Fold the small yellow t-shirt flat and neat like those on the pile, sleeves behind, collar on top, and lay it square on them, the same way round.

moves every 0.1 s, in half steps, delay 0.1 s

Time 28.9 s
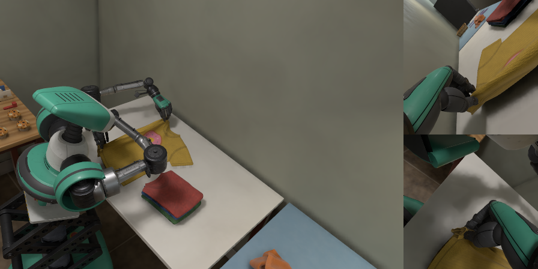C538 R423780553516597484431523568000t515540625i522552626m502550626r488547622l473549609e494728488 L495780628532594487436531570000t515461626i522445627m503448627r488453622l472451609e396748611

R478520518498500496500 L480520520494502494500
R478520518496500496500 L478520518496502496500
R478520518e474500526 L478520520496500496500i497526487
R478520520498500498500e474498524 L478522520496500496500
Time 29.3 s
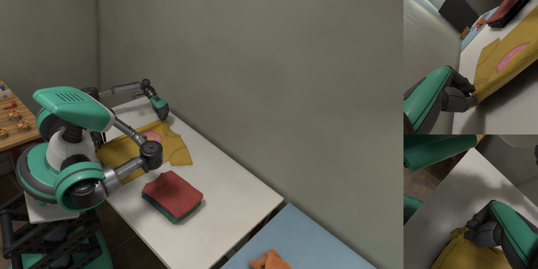C538 R419784557519596481431527568000t515540625i522552626m502550626r488547622l473549609e489729494 L491784632536592483438537569000t515461626i522445627m503448627r488453622l472451609e394750611

R478520520498500496500 L478520520496502496500
R478518518498500496500 L478518520496502496500
R480518516498500498500 L480520518496500496500
R482516516498502498500 L482518516496500496500
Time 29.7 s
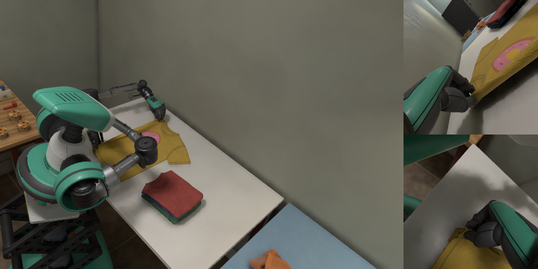C538 R414789561521595479432530567000t515540625i522552626m502550626r488547622l473549609e483729500 L487788637538590479440541568000t515461626i521445627m503448627r488453622l472451609e395752611

R484516514e478518518 L484516514
R486514512500500498500e484528514 L486514512498500498500
R488510510e486524512 L488512510498500498500
R492506506500500498500e490514508 L492506506
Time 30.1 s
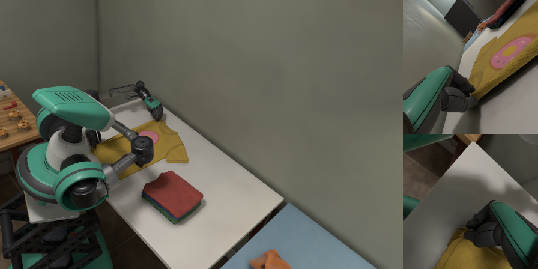C538 R411792565522595478433532567000t515540625i522552626m502550626r488547622l473549609e479733503 L483792640541589477441544567000t515461626i521445627m503448627r488453622l472451609e395754610

Re494504504 L498500502
R498500498500500500500
hold
hold
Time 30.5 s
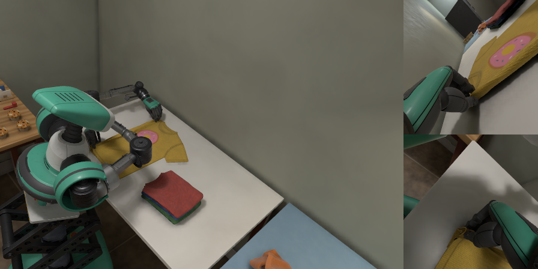C538 R410793566523595477433532567000t515540625i522552626m502550626r488547622l473549609e478734504 L483793641541588477441545567000t515461626i521445627m503448627r488453622l472451609e396754610

R500498500
hold
hold
R500498500
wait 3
Rt505538479i497479490m503491495r499503500l499503501 Lt505461479i498521490m502512493r499497500l499497501
Rt502513493i499500498m502507499r499515502l495514503 L500498500t502486493i500502497m501494498r499485502l497487502
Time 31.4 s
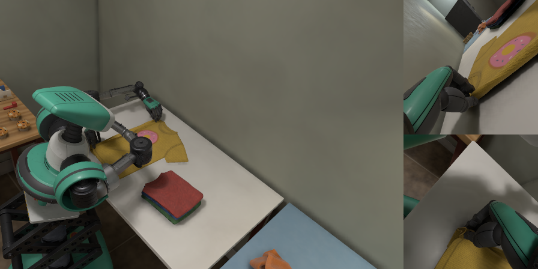C538 R410793566523595477433532567000t515540625i522552626m502550626r488547622l473549609e478734504 L483793641541588477441545567000t515461626i521445627m503448627r488453622l472451609e396754610

R498498500500500502500t500480500i499523500m499527500r498531501l498530501 L498496502t500518499i499476500m501476499r499469501l498471502
R498496500t500468500i500529499m501530500r499528500l501530499 Lt499531499i499476499m501474499r500471500l500471500
R500496500502500502500t501465500i499525498m501522499r502517498 Lt499534500i499476499m501480499r501484498
Rt500483499i500513499m502512499r502510498l502510498 L500498500t500518500m501487499r501490498l502492498
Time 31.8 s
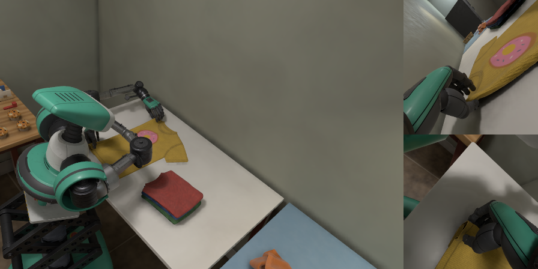C538 R410792566522595477433532567032t515525625i521572626m503574626r486575623l470577611e478735504 L482793641541588477441545567032t515474625i521427626m503428626r486425623l470424612e396754610

R500496500502500502500m500504500r501506499l501505499 L498498500t500512500m500494500l502494498
R498492502502500502500 L496498502502500502500t500509500i500499500m500497500
R498490504504500502500t500501500 L496496504t500508500
R498492502504500504500 L496494502502500502500t501507500
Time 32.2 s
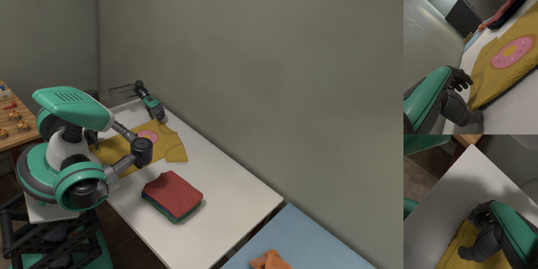C538 R410792566521596479432530567061t515508624i521585625m504584625r487584622l472587609e479735504 L482791641541589478441544567059t515490624i521415625m504416625r487415621l472414609e396753610

R498492502 L498494502502500504500
R498490502502500504500 L498490502t501500500
R498486500506500506500 L498484500504498504500t500496500
R498480500508500506500 L498478500508498506500
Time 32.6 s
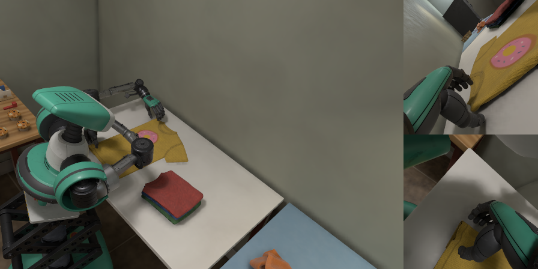C538 R409790567519596481431526568060t515509624i521585625m504584626r487585622l472588609e480735503 L482790642539590479440542568065t516496624i521415625m504416625r487415621l473413609e395752611

R498476500506500508500 L498476498508498508500t499497500
R500478500506500508500 L500476498508498508500e490478506
R500480500508500508500 L500478500508498508500
R500478500508500508500 L498476500508498508500t500499500
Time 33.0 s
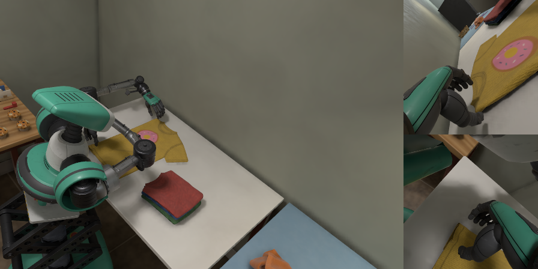C538 R409786567513598486430519569060t515509624i521585625m504584626r487585622l472588609e482735501 L481786642534593485437535569061t515492624i521415625m504416625r487415621l473413609e392749612

R500478500506500508500e512488490 L498478500508498510500
R500480500506500506500e512482490 L500478500508500508500
R500486500504500504500e506486494 L500484500504500504500
hold
